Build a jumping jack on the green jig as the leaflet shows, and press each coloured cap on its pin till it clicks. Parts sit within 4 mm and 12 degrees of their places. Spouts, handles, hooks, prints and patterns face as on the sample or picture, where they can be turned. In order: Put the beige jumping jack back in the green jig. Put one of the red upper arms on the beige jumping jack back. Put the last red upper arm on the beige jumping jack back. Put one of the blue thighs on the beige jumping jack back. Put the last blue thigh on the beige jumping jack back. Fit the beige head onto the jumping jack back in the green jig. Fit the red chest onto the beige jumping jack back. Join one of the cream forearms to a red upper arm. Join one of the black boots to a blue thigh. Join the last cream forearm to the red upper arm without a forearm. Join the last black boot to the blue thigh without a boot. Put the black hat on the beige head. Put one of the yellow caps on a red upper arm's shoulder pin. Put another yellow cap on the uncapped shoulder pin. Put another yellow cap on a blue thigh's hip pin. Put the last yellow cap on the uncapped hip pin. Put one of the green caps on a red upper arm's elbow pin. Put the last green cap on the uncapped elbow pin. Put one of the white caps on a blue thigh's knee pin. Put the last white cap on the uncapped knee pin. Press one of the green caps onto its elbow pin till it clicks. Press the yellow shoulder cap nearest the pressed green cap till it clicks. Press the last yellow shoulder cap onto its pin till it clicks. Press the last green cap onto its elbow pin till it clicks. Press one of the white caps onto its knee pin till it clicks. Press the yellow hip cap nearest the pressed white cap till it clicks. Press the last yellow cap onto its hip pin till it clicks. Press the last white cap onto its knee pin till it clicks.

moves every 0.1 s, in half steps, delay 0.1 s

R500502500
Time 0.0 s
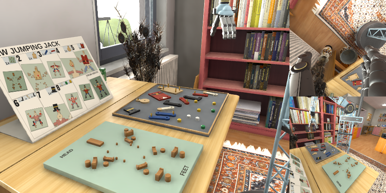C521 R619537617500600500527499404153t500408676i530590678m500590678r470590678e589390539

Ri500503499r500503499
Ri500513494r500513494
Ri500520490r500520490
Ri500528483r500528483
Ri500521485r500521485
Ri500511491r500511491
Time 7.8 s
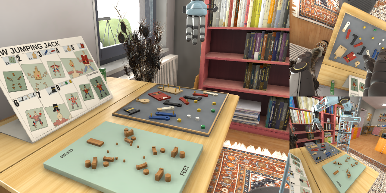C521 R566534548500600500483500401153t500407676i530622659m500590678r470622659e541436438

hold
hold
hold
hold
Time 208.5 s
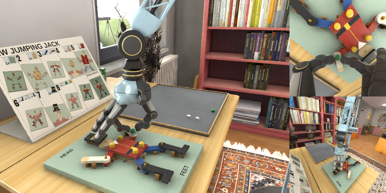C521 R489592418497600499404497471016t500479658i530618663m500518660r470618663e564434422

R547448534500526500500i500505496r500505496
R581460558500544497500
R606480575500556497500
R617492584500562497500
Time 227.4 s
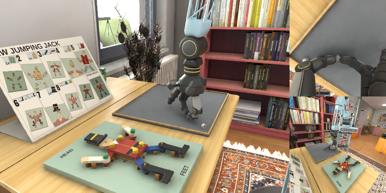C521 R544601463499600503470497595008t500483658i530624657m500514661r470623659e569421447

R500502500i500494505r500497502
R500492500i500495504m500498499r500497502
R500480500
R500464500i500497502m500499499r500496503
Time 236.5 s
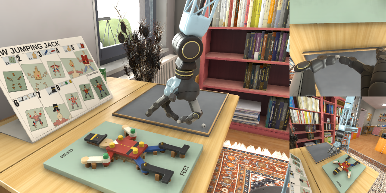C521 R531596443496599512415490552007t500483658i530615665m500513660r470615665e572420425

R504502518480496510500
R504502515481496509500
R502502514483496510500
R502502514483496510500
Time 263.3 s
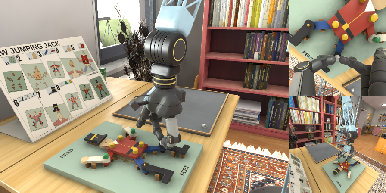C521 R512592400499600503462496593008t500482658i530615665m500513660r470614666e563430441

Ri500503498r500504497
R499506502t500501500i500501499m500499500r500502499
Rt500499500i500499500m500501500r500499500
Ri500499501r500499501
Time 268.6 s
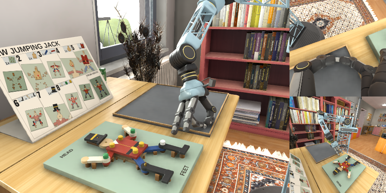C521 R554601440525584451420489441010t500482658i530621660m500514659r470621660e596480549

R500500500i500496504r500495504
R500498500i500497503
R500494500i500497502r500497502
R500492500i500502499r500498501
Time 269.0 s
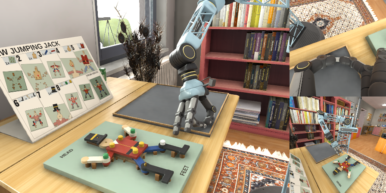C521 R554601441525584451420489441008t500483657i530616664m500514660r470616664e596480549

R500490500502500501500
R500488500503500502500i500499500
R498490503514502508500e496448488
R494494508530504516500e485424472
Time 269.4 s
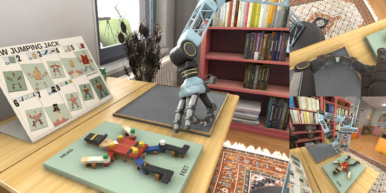C521 R554598441523585452420489441008t500483657i530616664m500514660r470614665e596477549

R493498510540506523500e477408459
R491500509542508527500e463392432
R490500510542508527500e453382410
R491500509540506526500e450390401
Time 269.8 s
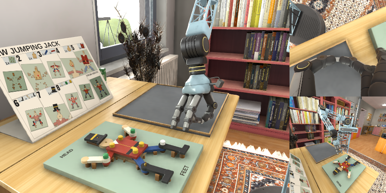C521 R552598443507597476419492443008t500483657i530614665m500514660r470615665e591462541

R493500507540506526500e455428414
R493502510541506529500e455456421
R490504510544508531500e446478420
R487504511546508532500e440492415
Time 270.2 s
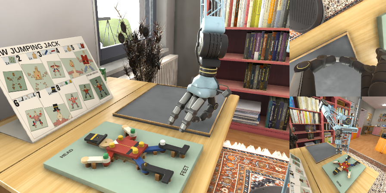C521 R550598446488599503417492444008t500483657i530614665m500514660r470615665e580449524

R489506509546508532500
R492506511543508533500
R490506510541508532500
R493510507533506526500
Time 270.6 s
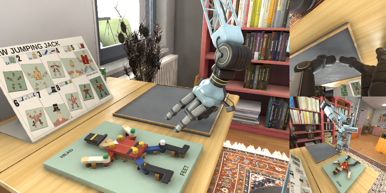C521 R547598449468589532416489447008t500483657i530614665m500514660r470615665e567452506

R495514507526502519500e461530438
R501516506e480520466
R500516503
R500514500503502500500
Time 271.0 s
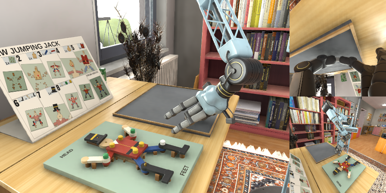C521 R546600450459580545417487446008t500483657i530614665m500514660r470615665e558459493

R500510500
R500506500
hold
hold
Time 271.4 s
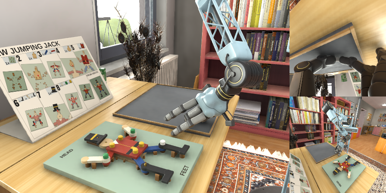C521 R546601450460579546416488447008t500483657i530614665m500514660r470615665e557461492

hold
Rt500501500m500499500
Rt500499500m500501500
hold
hold
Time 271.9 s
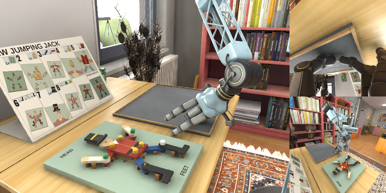C521 R546601450460579546416488447009t500482658i530614665m500515660r470615665e557461492

Rt500498500m500501500
Rt500497500m500502500
Rt500495500m500504500
Rt500495500
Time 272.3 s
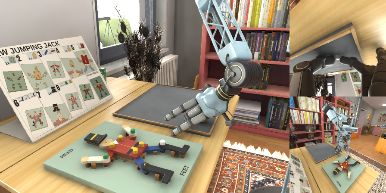C521 R546601450460579546416488447013t500480657i530614665m500516660r470615665e557461492

hold
Rt500497500
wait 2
R500498500t500499501
R500492500
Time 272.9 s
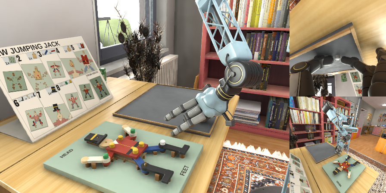C521 R546601450460579546416488447020t500476657i530614665m500519660r470615665e557461492

R499484502493498495500t500501501i500503498r500503498
R499482502486498488500t500502500i500507495r500506495
R499484504476498478500i500508494r500508494
R499492504465498470500i500507495r500507495e576436601
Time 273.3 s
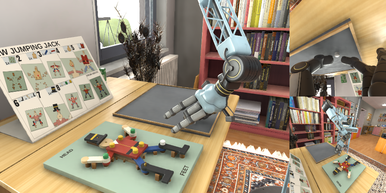C521 R546598450462583542416489447020t500476658i530617663m500519660r470617663e560456496

R498496506458496465500t500501500e588444611
R498498506455496463500i500502498r500501499
R496498502456496466500i500501499r500501499
R494498501460498469500e567488582
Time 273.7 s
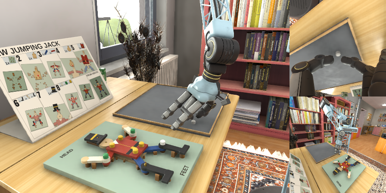C521 R547597451482597519416495447019t500477658i530624658m500519660r470623659e574448514

R496500502471498479500r500503497
hold
R498502499495500497500
hold
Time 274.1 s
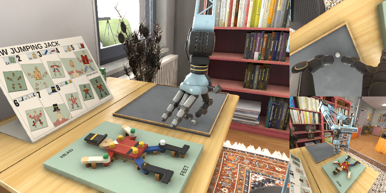C521 R546597450497600499416497446019t500478658i530625657m500519660r470622659e582448526

Rr500504496
hold
hold
R498512499
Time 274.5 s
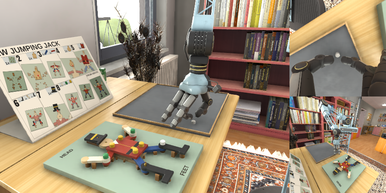C521 R546597450497600499416497446019t500478658i530625657m500519660r470622659e582449526

R498524499
R498528499
R498522499
R500514500499500502500
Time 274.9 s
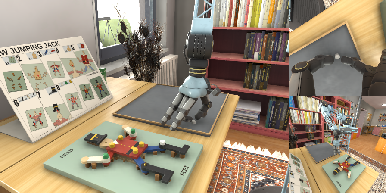C521 R546600450498600499416497446019t500478658i530625657m500519660r470622659e581451525

hold
hold
hold
Rt500504500m500496500r500503498
Rt500505500m500495500
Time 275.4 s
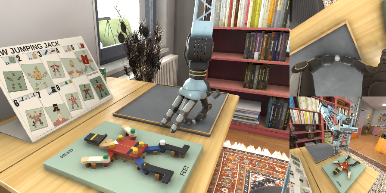C521 R546601450497600498416497446019t500478658i530625657m500519660r470622659e580452526

Rt500505500m500495500
Rt500504500m500495500
Rt500499500m500498500
Rt500499499i500497502m500498498r500498502
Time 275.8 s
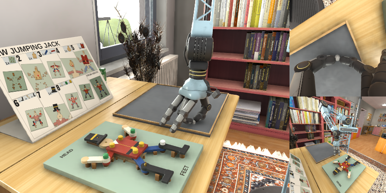C521 R546601450497600498416497446009t500482658i530625657m500515661r470624657e580452526

Ri500495504m500498498r500495505
Rt500502500i500493506m500497499r500493506
R500496500t500502500m500498500r500495504
R500486500i500495504
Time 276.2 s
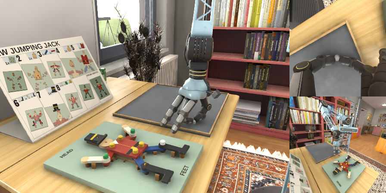C521 R546601450497600498416497446009t500481658i530619661m500513660r470619662e580452526

R500470500r500497502
R501454498t500502499r500497502e529450501
R495438489i500499501e530444496
R484428474e524442487
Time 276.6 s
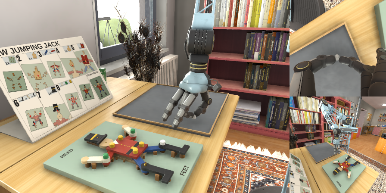C521 R546594450497600498416496446008t500482658i530615664m500513660r470616664e583447525

R469436451e504454471
R457458430e478478455
R447478413e458498445
R445490409e450508440
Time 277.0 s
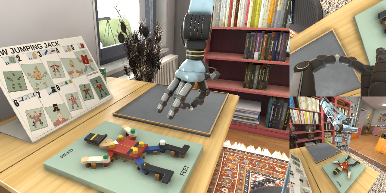C521 R539582439497600498416497446008t500482658i530615665m500513660r470615665e582440520

R443496408e449514437
R445500409e450518435
R446502407e452520434
R445502409e454520433
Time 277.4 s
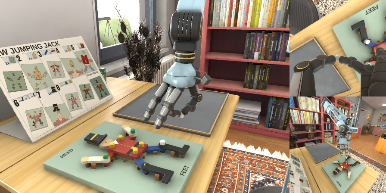C521 R527581421497600499416497446008t500482658i530615665m500513660r470615665e571445507

R445502409e457522433
R443502408e461522431
R445502409e464522430
R445502409e466522427
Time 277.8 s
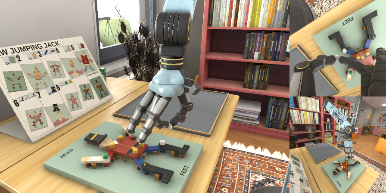C521 R516581402498600499416497446008t500482658i530615665m500513660r470615665e561451493

R447506413e469524429
R447510416e471530430
R452518422
R457526430
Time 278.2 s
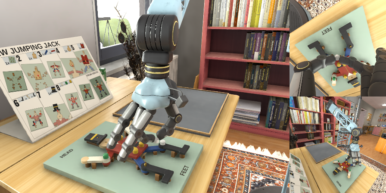C521 R504582384498600499416497446008t500482658i530615665m500513660r470615665e553459477

R468536448
R482538470
R494532491
hold
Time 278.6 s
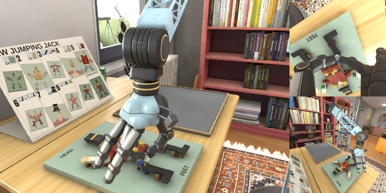C521 R499589375498600499416497446008t500482658i530615665m500513660r470615665e549466466

R499506502
R500502500
hold
R500504500
R498510499
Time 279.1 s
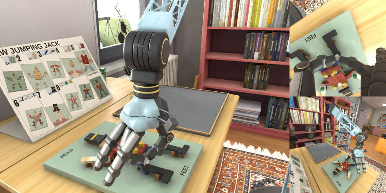C521 R499590375497600499416497446008t500482658i530615665m500513660r470615665e549467465

R498514499e499504504
R500514500
R500510500
hold
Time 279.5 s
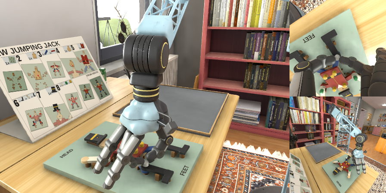C521 R499592375497600499416497446008t500482658i530615665m500513660r470615665e548469465

R500504500
hold
hold
hold
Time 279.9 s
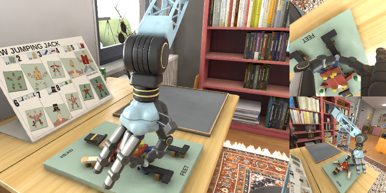C521 R499592375497600498416497446008t500482658i530615665m500513660r470615665e548469465

Rt500501500m500499500
Rt500500501m500499500
Rt500499500m500501500
hold
Rt500498500m500502500
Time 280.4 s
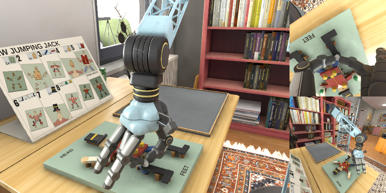C521 R499592375497600498416497446009t500482658i530615665m500514660r470615665e548469465

Rt500498500m500502500
Rt500495500m500505500
Rt500497500i500503498m500505500r500503498
Ri500506495r500506495
Ri500507494r500507494
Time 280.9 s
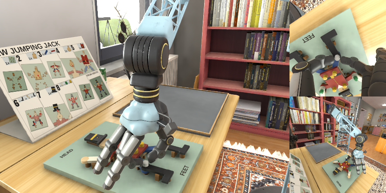C521 R499592375497600499416497446017t500478658i530616664m500518660r470616664e548469465

Ri500505496r500506495
Rr500504497
Ri500505496r500503498
Ri500503497
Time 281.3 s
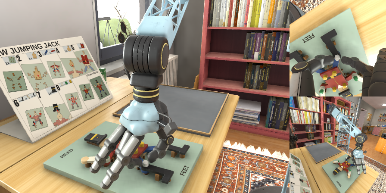C521 R499592375497600499416497446019t500478658i530622660m500520660r470623658e548469465

hold
Ri500502498
hold
R498490503500498500500t500497500i500504496m500504500
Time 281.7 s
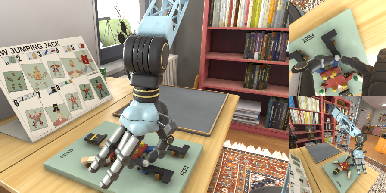C521 R499592375497600499416497446019t500477658i530622659m500520660r470625657e548469465

R491466509500496500500t500493500m500507500
R471452526500486500500t500491500m500509500
R443454553497472500500e511488547
R415472577497460500500i500503497e509512560
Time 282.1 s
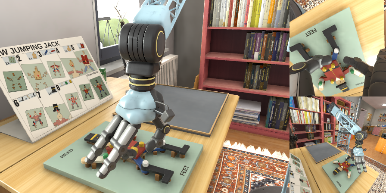C521 R495585378497600498420496441033t500471658i530622659m500527660r470625657e549466467

R401484591497454500500e505528558
R399496593499452502500i500503497e504536550
R401504591498452503500i500505496e503540541
R406516588498454503500i500503497e500542527
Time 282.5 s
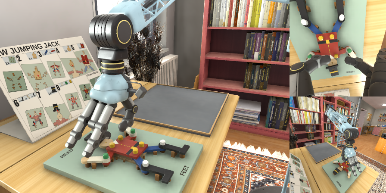C521 R475582396498600495443495418038t500468658i530621660m500529660r470625657e550472478

R414524579498458503500i500503497e497544515
R434536558499468504500i500501499e495540504
R461544534500482503500e497530498
R484540513500492503500e496518495
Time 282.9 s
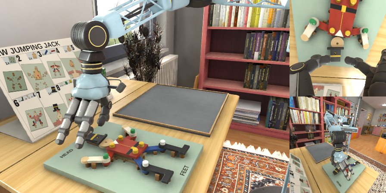C521 R460587411498600493466493406038t500468658i530625657m500529660r470625657e549483482

Re498502499
hold
hold
hold
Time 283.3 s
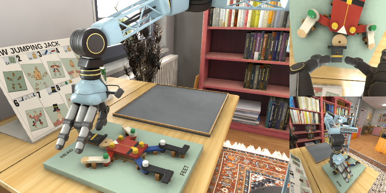C521 R458590412497600493468492405038t500468658i530625657m500529660r470625657e549487481

R500518500
R502530501
R502528501
hold
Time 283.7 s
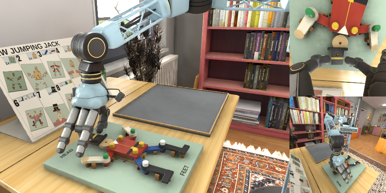C521 R459594412497600493468493405038t500468658i530625657m500529660r470625657e549488481

hold
hold
Rt500502500m500498500
Rt500505500m500495500
Rt500505500m500495500
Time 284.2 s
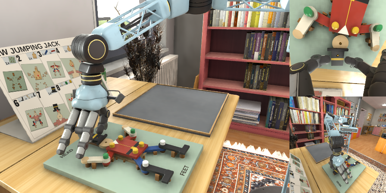C521 R459594412497600493468493405038t500468658i530625657m500529660r470625657e549489481

Rt500504500m500495500
Rt500503500m500495500
Rt500499500i500499501m500498499
Ri500496503r500498502
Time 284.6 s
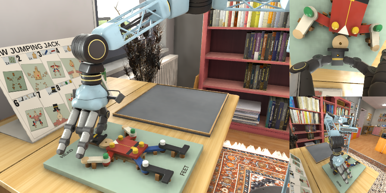C521 R459594412497600493468493405029t500472658i530625657m500525661r470625657e549489481

Rt500499499i500495504r500497503
R500502500500504500500t500501499i500495504m500498499r500496503
R500502500500518500500i500496503
R500502500500530500500i500497503r500498502
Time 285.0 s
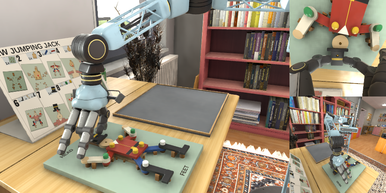C521 R459594412497600493467493406030t500471658i530620660m500524660r470622660e549489481

R500502500500524500500r500496503e502488504
Ri500498501
R500502500500502500500i500499500r500498501
Ri500499500r500499500
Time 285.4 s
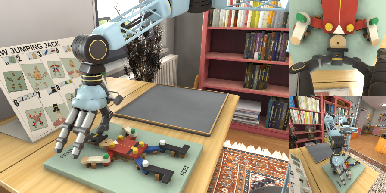C521 R459594412496600494454493412030t500471658i530617663m500524660r470617663e549488481

hold
hold
Rt500501500m500499500r500501500
R500504500t500499500m500501500
hold
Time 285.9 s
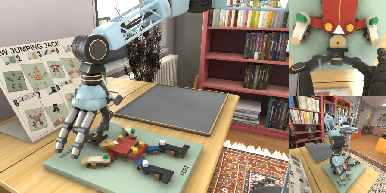C521 R459594412496600494454493412030t500471658i530616663m500524660r470616663e549488481

R500498500t500498500m500502500
R500472500t500498500
R500446500t500496500i500503498m500505500r500502498
R499432502t500497500i500506496m500505500r500505496e507452510
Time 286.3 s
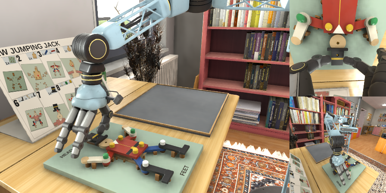C521 R459593412496600494454493412033t500470658i530616663m500525660r470617663e549487481

R502440501i500506495r500506495e506460509
R500466500i500504496r500505496
Ri500503497r500503497
hold
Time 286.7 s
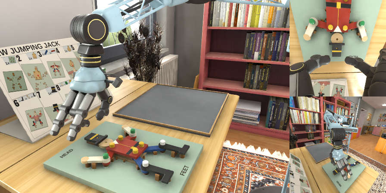C521 R459581412496600494454492412040t500467657i530622659m500530660r470623659e550480483

R500502500r500501499
Rt500500501
Rt500494508m500507507
Rt500475519m500526517
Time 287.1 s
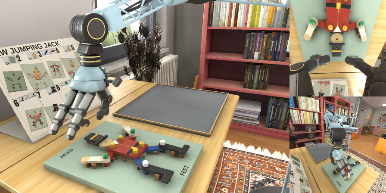C521 R459581412496600494454493412041t500467658i530625657m500530660r470624657e550480483

Rt500457519m500546518
Rt500453511m500550510
Rm500533501
Rt500482498m500515498
